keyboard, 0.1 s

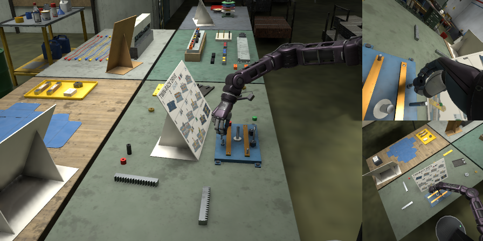R 155 658 1166, 0 100 0, -62 0 -79, 19, tips 12 23 104, 20 55 105, 5 54 105, -9 35 50, -18 34 45. Base. Camera 739, -1 46 89, 100 2 0

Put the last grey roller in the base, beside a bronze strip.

> f3 x15
